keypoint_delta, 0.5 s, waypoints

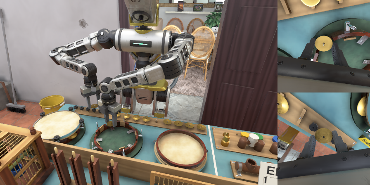R -250 530 820, 0 100 0, -82 0 -57, 43. L -139 555 694, 0 100 0, 80 0 -60, 43. Base. Camera 1398, 0 48 88, 100 0 0

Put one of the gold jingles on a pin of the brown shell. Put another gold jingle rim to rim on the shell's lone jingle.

R500499500492500494508500506 L500500500509501493492501507 B500500500
